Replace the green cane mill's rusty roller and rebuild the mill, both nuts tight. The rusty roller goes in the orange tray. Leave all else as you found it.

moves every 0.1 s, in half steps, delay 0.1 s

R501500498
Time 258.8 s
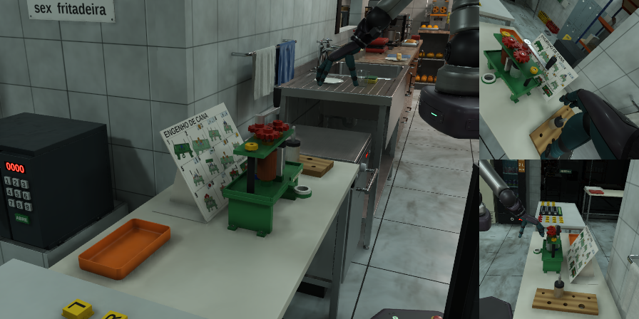C520 R583568628500600500400500507096t515488623i521606624m504606625r487607622l472604602e655455586

hold
Ri501500500r500489501l500498501
Ri502500500m501500500r500458494l502476507
Ri502500500m502500500r502437467l506446496
Rm502500500r503449447l507439468
Rr502477457l505461455
Rl501489465
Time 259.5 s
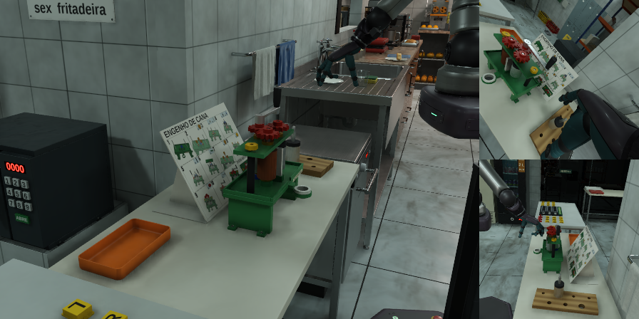C520 R583568628500600500400500507096t515488623i523605624m506606625r489543591l477550598e655455586

Rr500500496l500500486
Rr500500498l501500497
R500498500r500500498l501500498
Rr500500498
Rr500500498l500500498e499506487
R501498498r500500498e497512479
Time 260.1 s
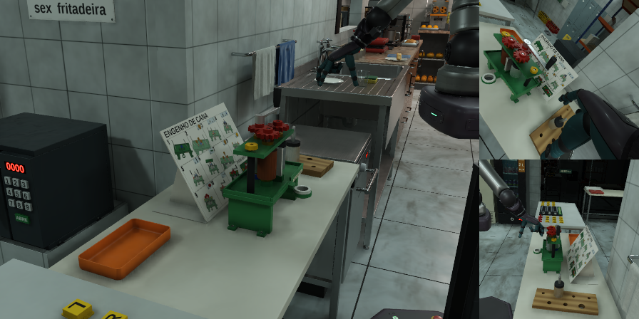C520 R583568628500600500400500507096t515488623i523606624m506606625r490539569l479538562e655455586

Rl500500499e498518470
R501496498l500501499e496520466
Rr500501499e496524462
Re495530459
Re495536456
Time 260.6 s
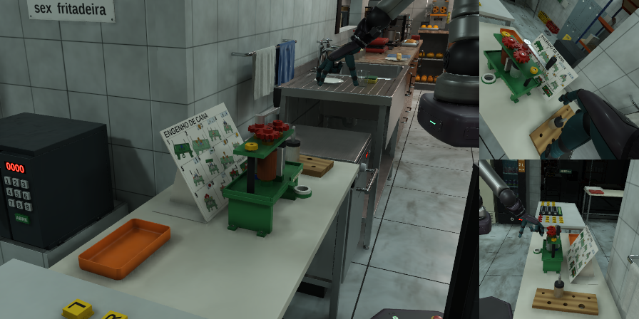C520 R583568628500600500400500507096t515488623i523606624m506606625r490540566l479539560e654459579

Re494540453
Re493542452
Re493544452
Re493546455
Re494548458
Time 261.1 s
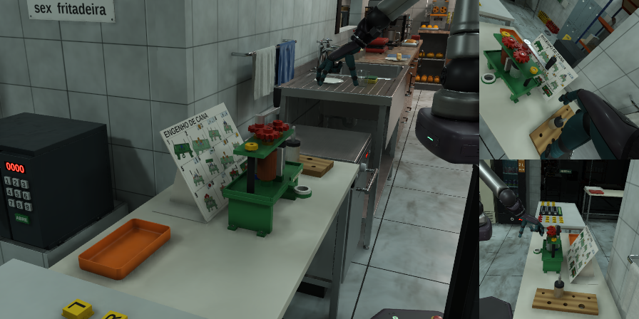C520 R583568628500600500400500507096t515488623i523606624m506606625r490540566l479539560e653467570

Re494548458
Re494550461
R501500498e494548465
Re496546469
Re495540475
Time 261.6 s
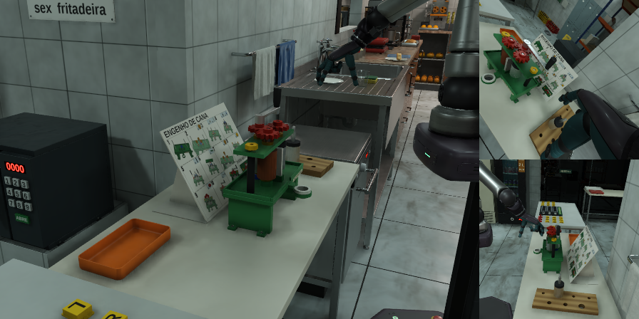C520 R583568628500600500400500507096t515488623i523606624m506606625r490540566l479539560e651476563

Re497534479
Re497528486
R500502500
hold
hold
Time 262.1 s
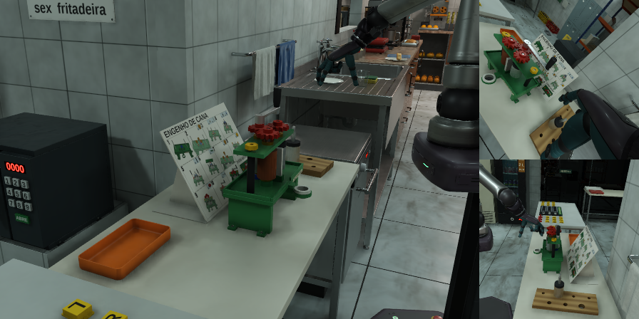C520 R582568628500600500400500507096t515488623i523606624m506606625r490540566l479539560e651481560

hold
B500501500
B499509500
R501500498 B497523500
B495539500
B494551499
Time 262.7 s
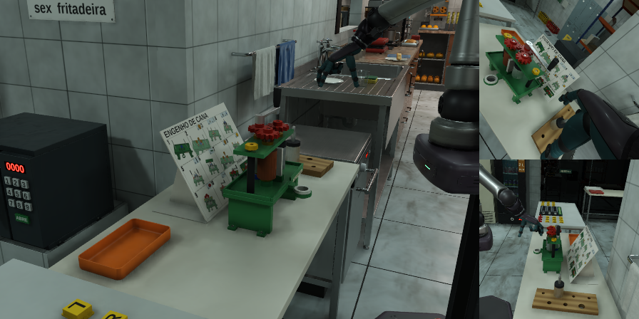C520 R583569624500600499400500507096t515488623i523606624m506606625r490540566l479539560e651481557

B494557499
B494557499
B494549500
B496536500
B498519500
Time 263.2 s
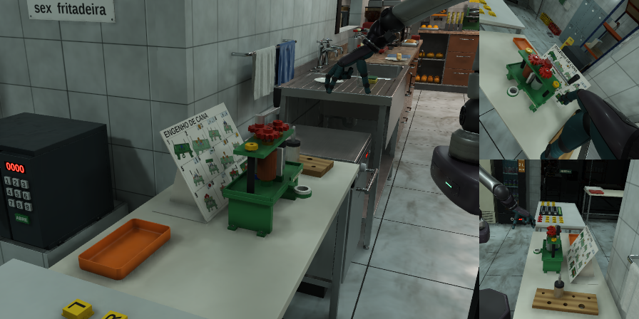C520 R584568593500600500400500507096t515488623i523606624m506606625r490540566l479539560e653481526

hold
hold
hold
hold
hold
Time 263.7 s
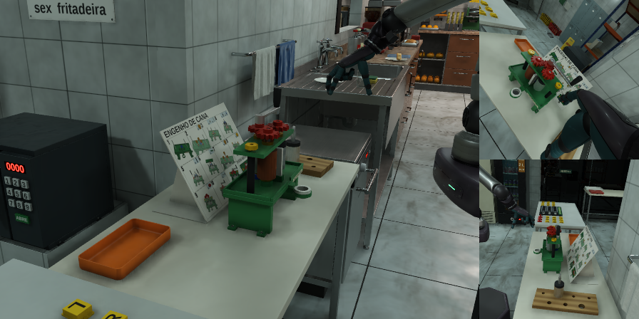C520 R584568593500600500400500507096t515488623i523606624m506606625r490540566l479539560e653481525

hold
hold
R500500500t500501500i500499500m500499500
R488498500t500512501i500485501m500488500
R473498502500502500500
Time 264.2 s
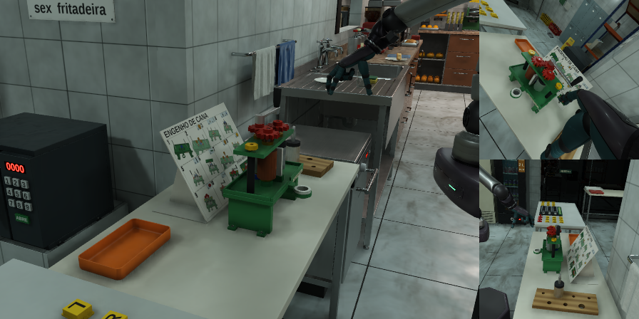C520 R584568593500600500400500507096t515491624i523601625m506603625r490540566l479539560e653481525

R445498500500506500500t500514501i501487500m500488500e489504521
R420500499500510500500t500511500i501489500m500488500
R389502495500514500500t500512500i500488500m500488500
R368500494500520500500t500512500i500488500m500488500
R355500492502524501500t500511500i500488500m500488500
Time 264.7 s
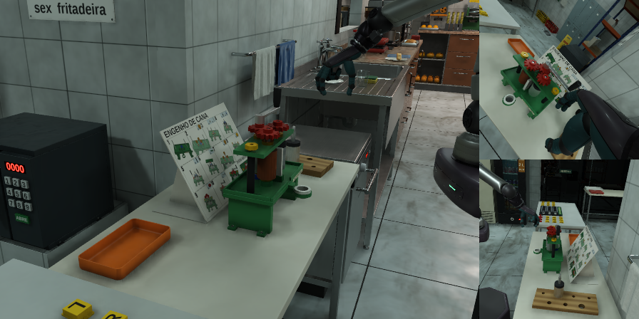C520 R571568593501600500401501512058t515509624i524581625m506584625r490540566l479539560e651482529

R349498491502526501500t500510500i500489500m500488500
R346500491501528503500t500509500i500495500m500489500
R347504494501528503500t500508500i500497500m500495500
R351512499501526503500t500503500m500497500
R362522504502524501500t500500499
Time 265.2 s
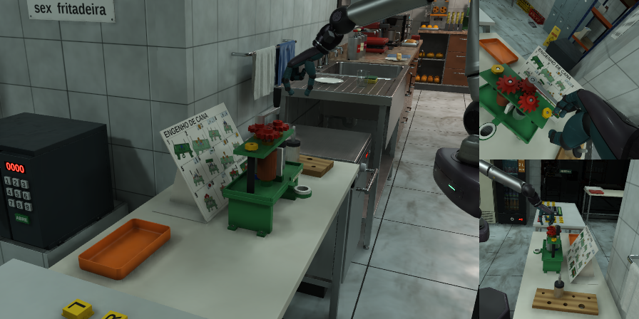C520 R542569592500600499404501529031t515524625i524569625m506569625r490540566l479539560e639485539

R390532505502520501500t500505499i499496499m500496499r500500499l500500499
R420540506502516501500t499500500i500499500m500499500
R455544504502512501500t500505499i500498499m500498499
R480544501t500499500i500502500m500502500
R493542500
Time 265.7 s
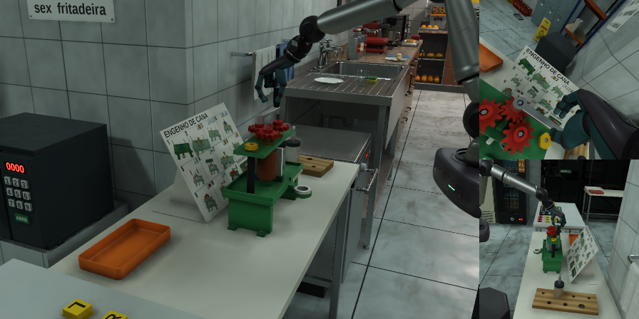C520 R524576593500600500409500541024t515527623i524567625m506567625r490540566l478539559e622492545

R500542500t500498501r500500501l501500501
R501538498
R503530499
R503518499
hold
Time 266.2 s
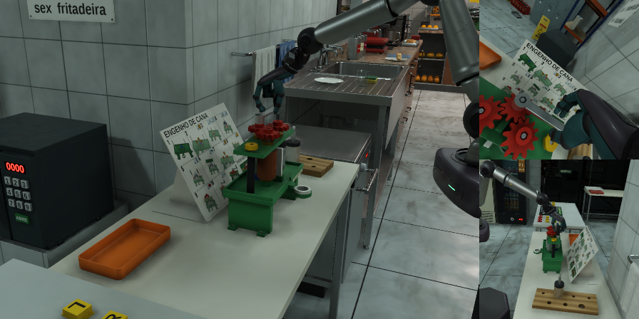C520 R523583593500600500409500541028t515525624i523568625m506569625r490540567l479539560e620493546

hold
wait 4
R504498498
hold
hold
hold
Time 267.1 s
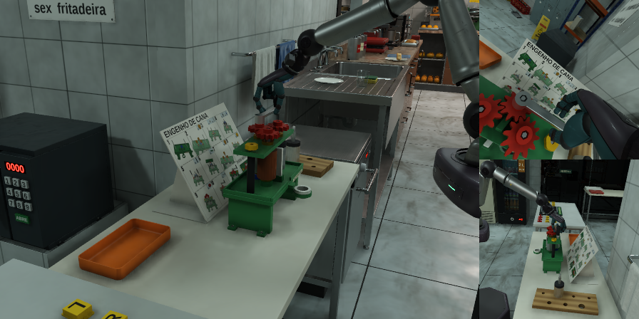C520 R524584593500600500409500541028t515525624i523568625m506569625r490540567l479539560e620493547

hold
R501500498t500506500i500497500m500496500
R502502497
R502504497i500497500m500496500
Rt500505500i500497500m500496500
Rt500505500i500497500m500496500
Rt500500499i500497500m500496500
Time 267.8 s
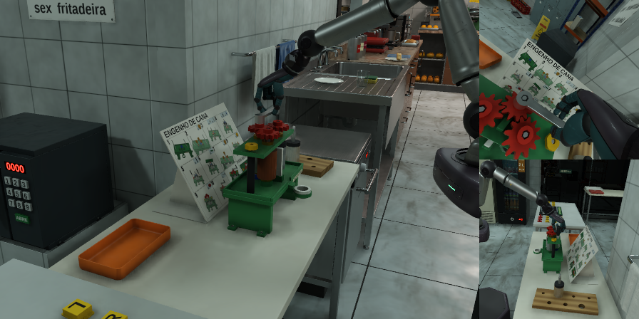C520 R524584593500600500409500541018t515531625i523565625m506564625r490540567l479539560e620493546

Rt500499499i500497500m500501500
Ri500496501m500501500
Ri500496500
R503498499t501505499i500499499m500497499r500500499l500500499
R503496499t502516495i499495497m500492497r500500497l500500498
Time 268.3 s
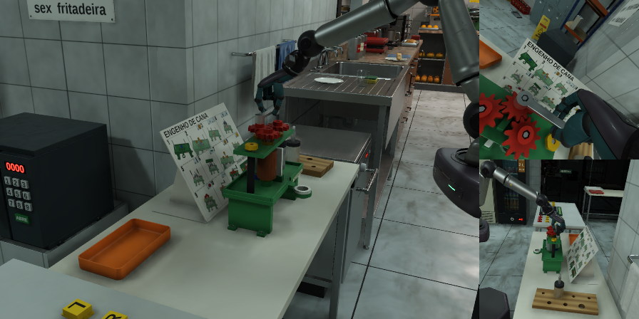C520 R523584593500600500409500541017t515530624i524561626m506563625r490540567l479539560e620493547

R503492499t503525491i498490496m500488495l500500497
R503486499t503526490i498487495m499488494r500500497
R503480499m499487494r500500497l501500497
R503476499i498487495r500500497
R503472499r500500497l501501498
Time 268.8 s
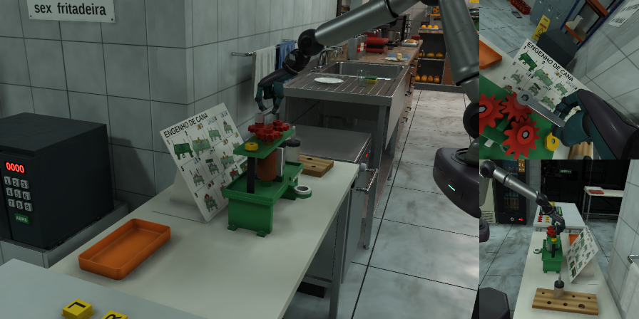C520 R524583593500600500409500541012t515534624i524561625m506561625r490540562l479539556e620493546

R500468500499500502500r500500497l500500498
R500466500
R502468501r500501497l500500498
R503472499
hold
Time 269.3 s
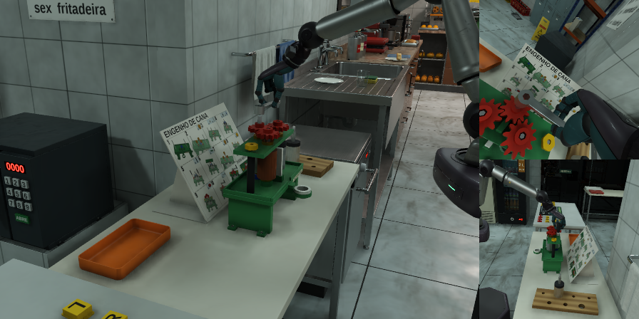C520 R523577593499600500409500541012t515533624i523561625m506561625r490540558l479540553e622492545

Rr500501499l500501499
hold
hold
R511494505500498500500r499501499l500501499
R524492511
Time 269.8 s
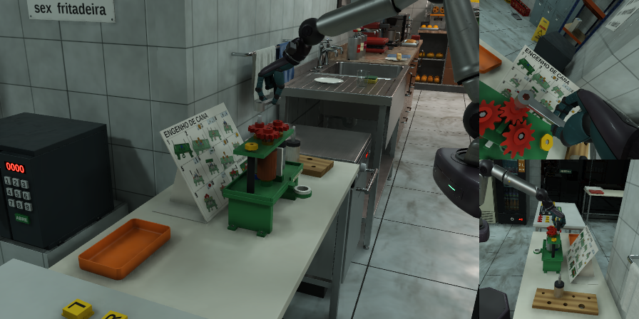C520 R524576593500600500409500541012t515533624i523561625m506561625r490541557l478541552e622491545

R550492522501494498500
R573498535503492499500
R597512548503488499500
R614530556503484499500
R617554559503482499500
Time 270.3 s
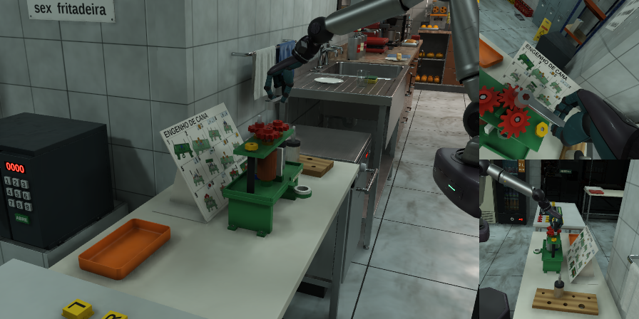C520 R535576599500600501407500537012t515533624i523561625m506561625r490542556l478542551e631490547

R612576555503480499500
R597600546503478499500
R582618536503476499500
R566630523503476499500
R553638517504478500500
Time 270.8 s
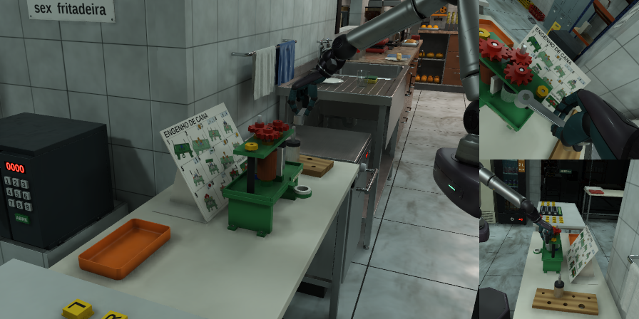C520 R553591608500600502403500525012t515533624i523561625m506561625r490542556l478542551e641494557

R546642513504478500500
R543644511504478500500
R543644511504480500500
R543644511503480499500t502524490r500501500
R541644510503482499500
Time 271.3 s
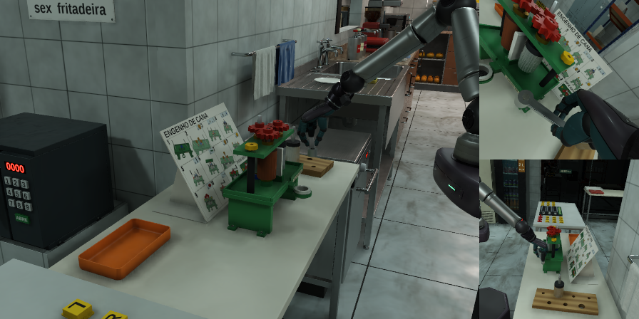C520 R562618611500600505401500510012t515533624i523561625m506561625r490542556l478542551e647508576

R537638509503484499500
R527624506503488499500
R518604502503490499500
R510580499
R506560499
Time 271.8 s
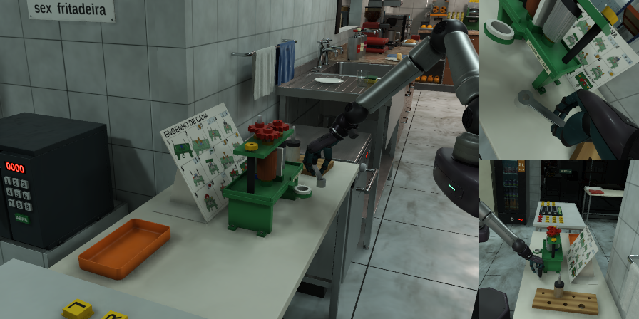C520 R568646613500600506400500499012t515534623i523561625m506561625r490543556l478542551e652531591

R501544498
R501534498
R501522498
hold
R501502498502500501500
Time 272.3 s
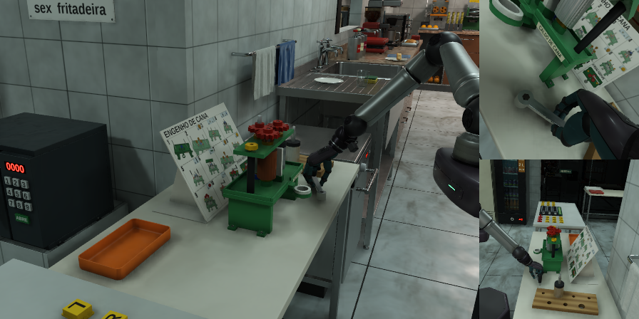C520 R569654613500600506400500498012t515534623i523561625m506561625r490543556l478542551e652537594

hold
hold
hold
Rt501518493i499490497m500491496
R501496498t500506498i500497499m500497499
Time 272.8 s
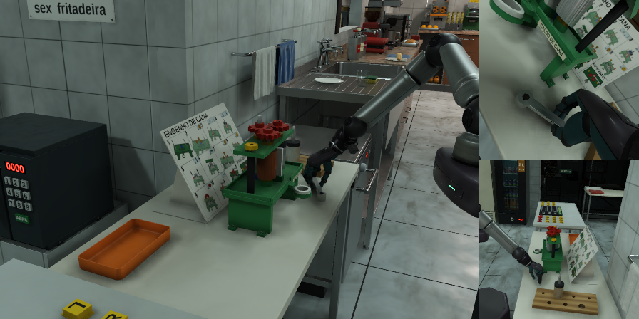C520 R569654613500600507400500498012t515534623i523561625m506561625r490543556l478542551e652537594

R501488498t500499500i500501500m500501500
R501478498t500497500i500503500m500503500
R501460498t500496500i500505500m500505500
R502442497t500489500i500511500m500510500r500499502l500499504
R501420491t500491500i500508500m500508500r500498506l500499503
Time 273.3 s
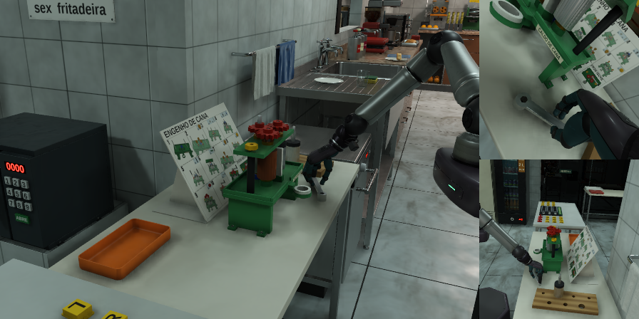C520 R569651613500600507400500498021t515529624i524565625m506566625r490543556l478542551e652535593

R497402482r500499504l501498506
R493388462498502499500l501499503
R490380446r500500502l500500503
R486378429497502501500t501500501l500500502
R484380418497502501500r500500502
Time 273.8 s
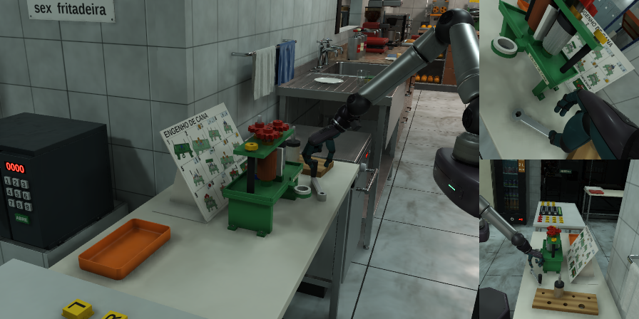C520 R568632608500600507400500499036t514521624i524572625m506572625r490541562l478540557e653520585

R481382414497502501500r500500502
R479382415496504500500r500500502l501500501
R475382417r500500502
R469382418496504500500
R462382423r500499501
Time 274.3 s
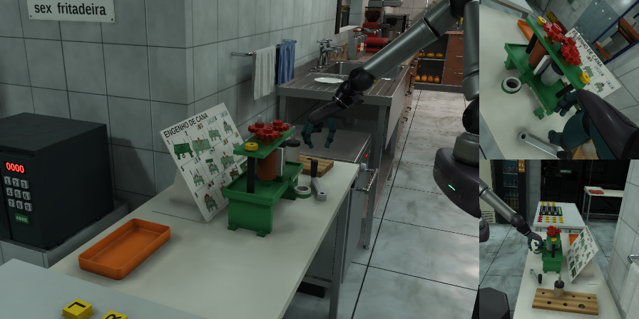C520 R563609592500600505400500501035t515521625i524572625m506572625r490541565l479539559e652501568

R452384424497504501500r500499501
R441390426497504501500
R426400426496504500500
R412414427
R400430426496502500500
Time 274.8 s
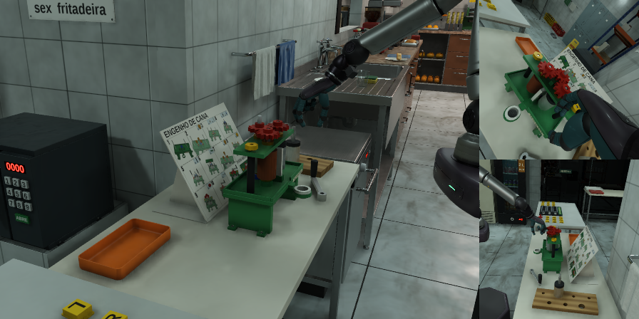C520 R551586577500600503400500504035t515521625i524572625m506572625r490540566l479539559e646487546

R390444427497502501500
R385460428497504501500
R384474433
R391488437499504502500
R411504450
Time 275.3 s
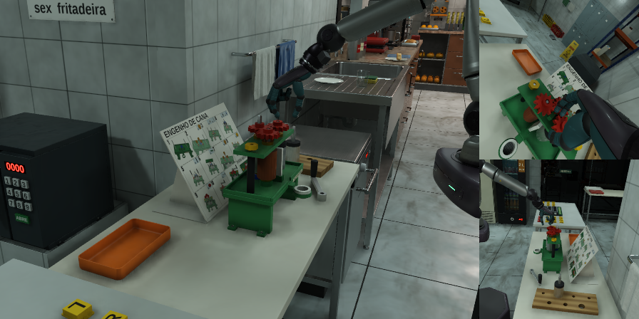C520 R531579565500600501400500506035t515521625i524572625m506572625r490540566l479539559e635487542

R436516463499502502500
R464526479
R483530489
R496534495
R501536498
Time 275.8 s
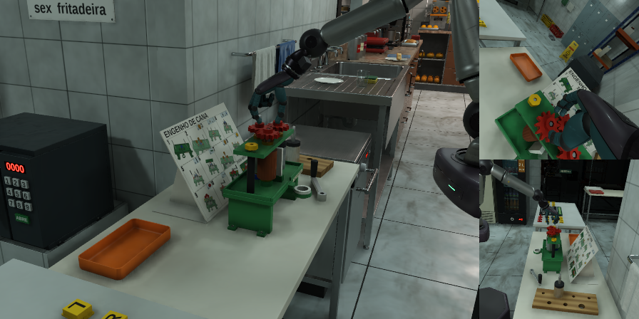C520 R520583559500600500400500507035t515521625i524572625m506572625r490540566l479539559e625490542

R503532499
R502526501
R502516501
hold
R503502499
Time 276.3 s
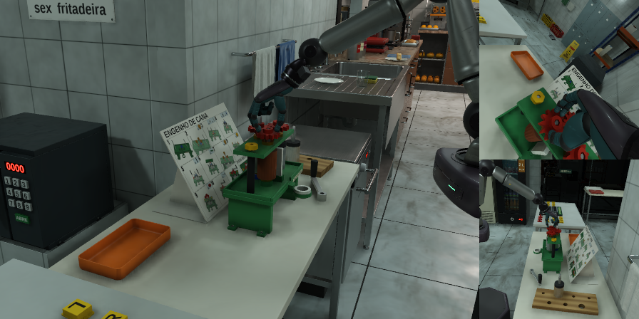C520 R520588559500600500400500507035t515521625i524572625m506572625r490540566l479539559e622491544

hold
hold
hold
R504500500t500505500i500497501m500496501
R504502500498502499500
Rt500505500i500496500m500495500
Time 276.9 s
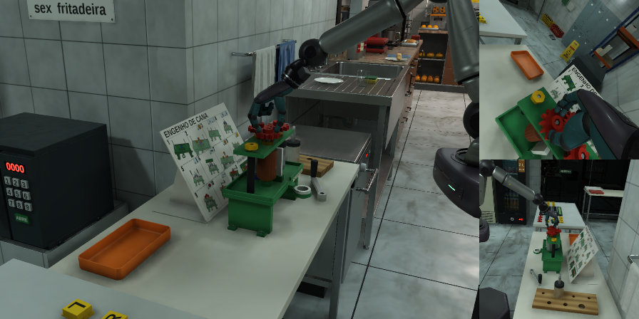C520 R520588559500600500400500507034t515522625i524571625m506572625r490540566l479539559e622491544

Rt500505500i500494500m500494500
Rt500502500i500494500m500494500
Rt499500500i500495500m500495500
Ri500494500m500499500
Ri500494500
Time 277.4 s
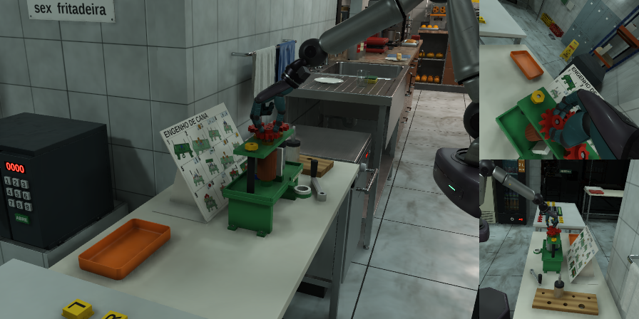C520 R520588559500600500400500508023t515526625i524564626m506565626r490540566l479539559e622491544

R504500500i500494500
R504498500500500500500t501507499i499497499m500497499
R504492500t501515496i499495497m500493497r500501498l500500499
R504482500t502521494i498491496m499491496r500500497l500500497
R503470499t502518495m499492497
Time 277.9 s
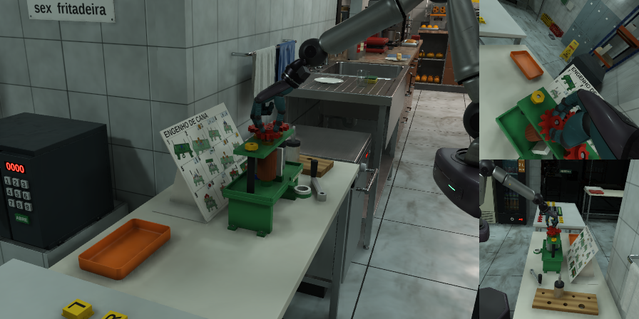C520 R521588559500600500400500508020t515527625i524562626m507563625r490540565l479540559e623491544

R503458499t502518495i498489497m499491497r500500497
R503454499t502519494i498489496m500491496r500500497l501501498
R501452498l501501498
R499456487500504500500m500491496r500500497l501501498
R494462468500508500500l500500498
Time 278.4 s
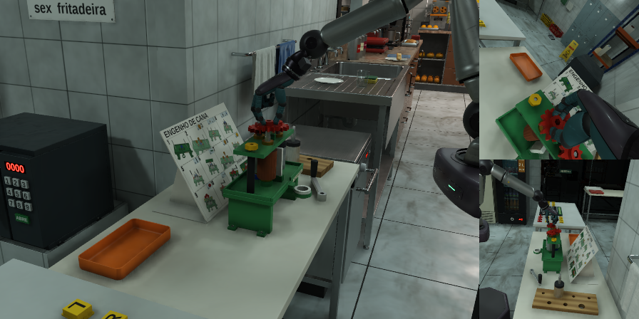C520 R521581559500600500400500508017t515529624i524559625m506563625r490540561l479540555e626489541

R483476437500514500500t501517495i499493498m500490496r500501497l500500498
R476488408500518500500
R468508384500522500500r500501498l500501498
R465524370502524501500
R462546371502524501500
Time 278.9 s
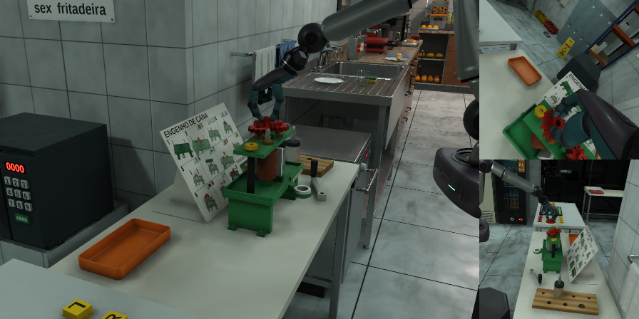C520 R516578545500600499402501518017t515529624i524559625m507563625r490541557l479541552e621487529

R462566378501526503500r499501499
R464590394499528502500
R466608409499530502500
R469624426500530500500e405550401
R470632440500530500500
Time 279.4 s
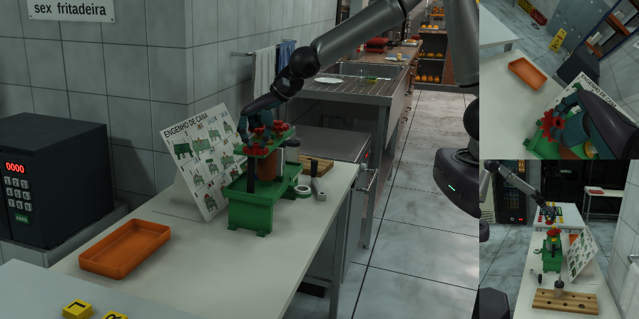C520 R510591525500600500406500533017t515529624i524559625m507563625r490542556l478541551e610490516

R471636448502528501500
R471638453502528501500
R473638454501526503500
R473638457501526503500
R476638460499524502500
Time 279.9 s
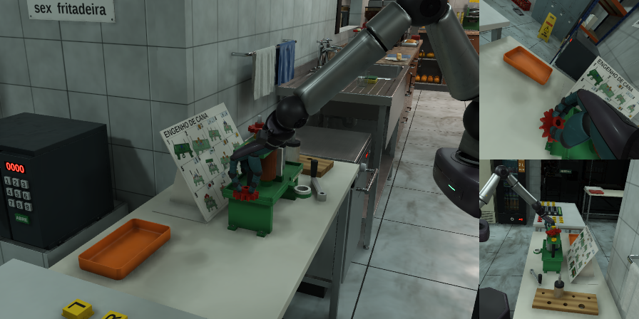C520 R503618515501600500414500550017t515529624i524559625m507563625r490542556l478541551e592504495

R479634465500520500500
R486620477500516500500
R493602486500512500500
R497578493
R499558497
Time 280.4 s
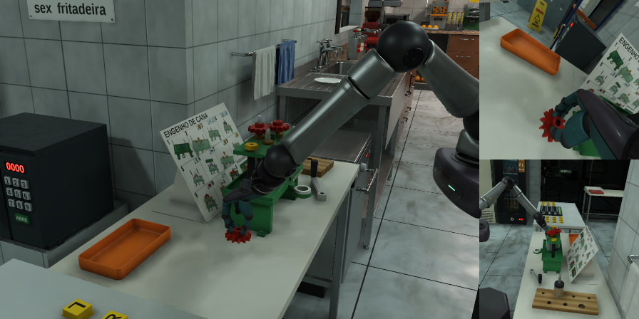C520 R499643508500600500421500561017t515529624i524559625m507563625r490542556l478541551e580525480

R502544501
R503532502
R503520502502502501500
hold
R502502501
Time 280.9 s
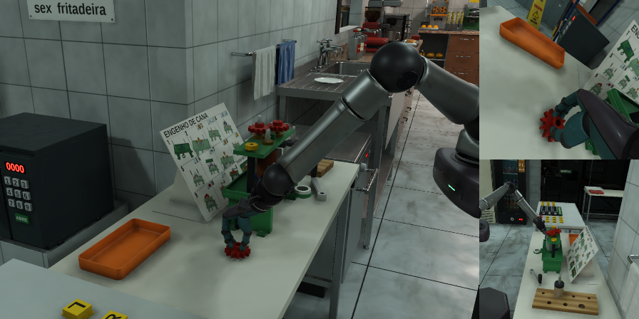C520 R499653508500600500422500563017t515529624i524559625m507563625r490542556l478541551e577534476

hold
hold
Rt501513497i499495499m499492497r500501500
R502498501t500504499i500498499m500497499
R502490501t500499500i500501500m500501500r500499500
R502480501t500497500i500503500m500503500r500499500
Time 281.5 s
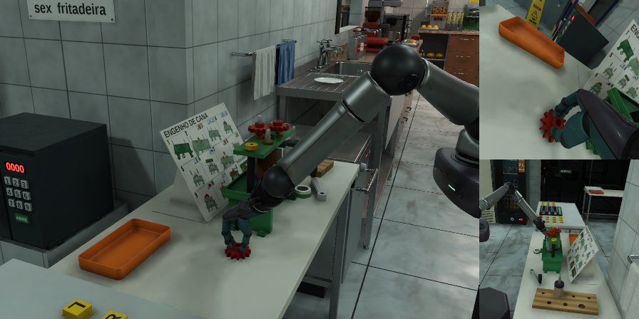C520 R499653508500600500423500563018t515528624i524559625m507563625r490542556l478541551e577534476

R502462501t500495500i500505500m500505500
R503442502t500491500i500512500m500509500r500500503l500500503e514450526
R507418504t500495500m500507500r500499504l500499503e523430534
R509396508t500498500m500504500r500499507l501498506e535414542
R518374516t500501500l501498504e547400545
